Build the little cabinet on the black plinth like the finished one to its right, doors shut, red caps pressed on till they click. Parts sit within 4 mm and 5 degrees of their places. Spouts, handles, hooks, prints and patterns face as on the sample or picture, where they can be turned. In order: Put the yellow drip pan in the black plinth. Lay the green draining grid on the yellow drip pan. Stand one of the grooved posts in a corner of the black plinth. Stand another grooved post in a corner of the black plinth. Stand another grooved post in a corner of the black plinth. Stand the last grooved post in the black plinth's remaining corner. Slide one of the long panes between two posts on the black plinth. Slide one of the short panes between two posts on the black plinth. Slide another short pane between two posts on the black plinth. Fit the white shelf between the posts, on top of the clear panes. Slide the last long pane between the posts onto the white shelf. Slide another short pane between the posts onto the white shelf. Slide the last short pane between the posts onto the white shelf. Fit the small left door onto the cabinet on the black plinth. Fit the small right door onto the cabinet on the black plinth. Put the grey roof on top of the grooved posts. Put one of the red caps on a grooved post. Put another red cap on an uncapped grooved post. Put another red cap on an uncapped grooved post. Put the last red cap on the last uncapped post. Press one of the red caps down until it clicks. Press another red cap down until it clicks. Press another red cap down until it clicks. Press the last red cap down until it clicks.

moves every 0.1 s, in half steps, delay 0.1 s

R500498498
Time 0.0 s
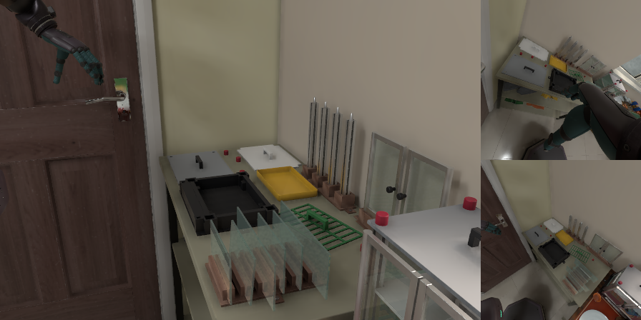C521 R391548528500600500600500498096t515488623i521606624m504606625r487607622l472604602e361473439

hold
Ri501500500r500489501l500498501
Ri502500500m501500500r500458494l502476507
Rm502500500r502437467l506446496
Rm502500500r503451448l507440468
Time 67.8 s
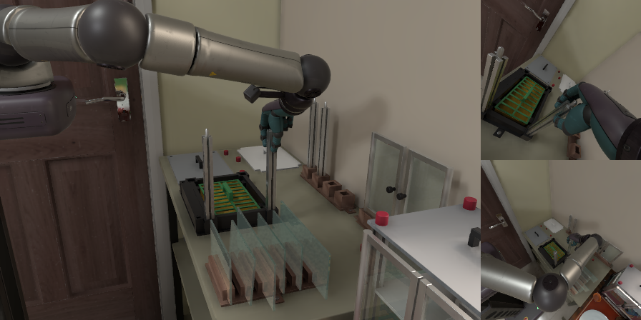C521 R518578476495598520472480594014t514533623i524562626m506562626r490542559l478541553e455511405

R496552502
R496542502
hold
hold
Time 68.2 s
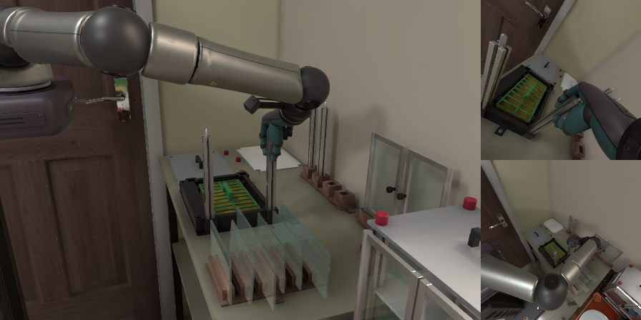C521 R518582476495598520473480594014t514533623i524563626m506562626r490542559l478541553e455514406

hold
R496532502t501502500i500498500m500497500
Rt500499500i500499500m500499500
Rt500497500i500502500m500502500
R496528502t500495501i500504500m500504500
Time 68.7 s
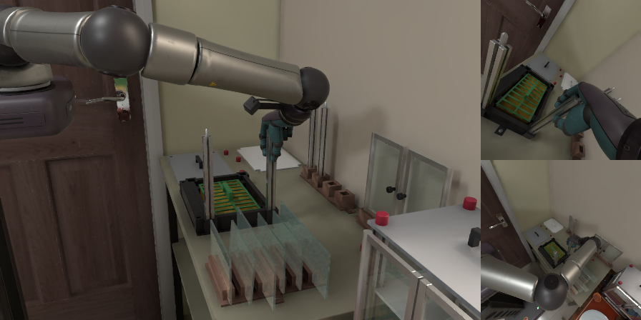C521 R518583476495598520473480594016t514533623i524563626m507563626r490542559l478541553e455514406

Rt500491501i500509500m500509500r500499502l500500501
Rt501492501i499508499m500508499r500498503
Ri499506499m500504499r500498504l501498503
Rr500498503l501498503
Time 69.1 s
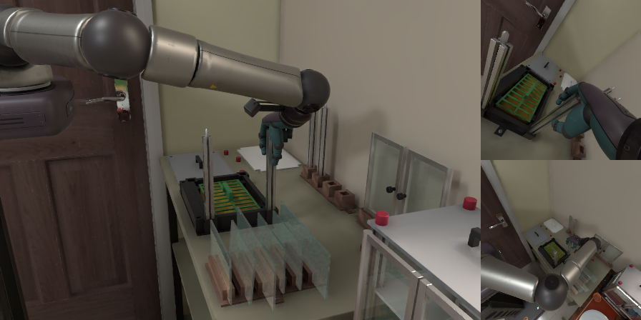C521 R518583476495598521473479594033t515524624i524573625m507572625r490541561l478541554e455515406

Ri500501500r500499503l501499503
Ri500499500l500499502
R496516502r500500502l500500502
R496504502i500498500r500501501l500500502
R496476502r500501501
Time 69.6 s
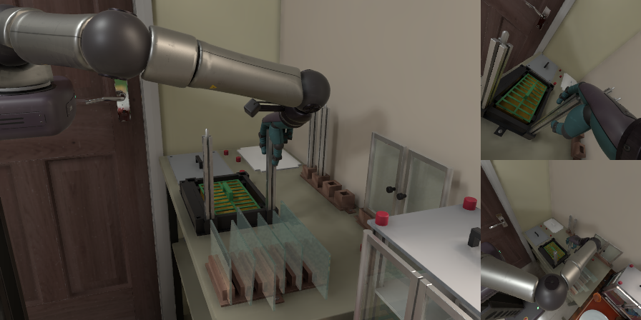C521 R518583476495598521473479594035t515523624i523574625m507572625r490539565l479539558e455515406

R496440502i500498500
R496400502e491446493
R494368503e489434493
R498364504500500498500
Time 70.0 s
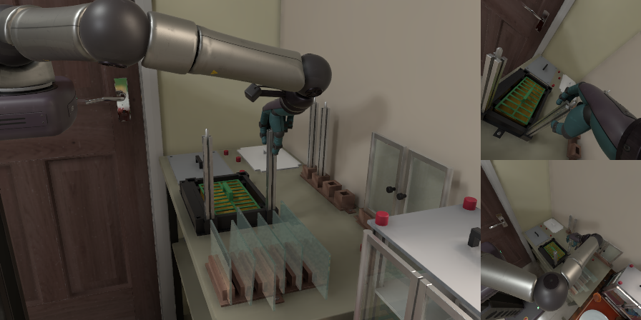C521 R518574476494598519472480594034t515523624i523571625m507572625r490540566l479539559e455510405

R505376512499500494500
R519404532501502488500
R536438557500504478500
R554468581501504470500
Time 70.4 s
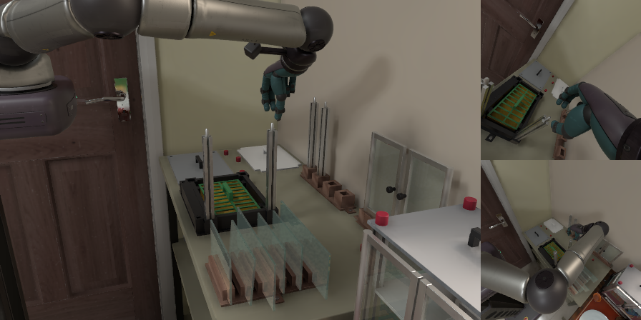C521 R520556479498598519472481594034t515523624i523571625m507572625r490540566l479539559e453500405

R570488600500506462500
R579498611500506456500
R581502617499506452500
R584504619501504450500e542512564
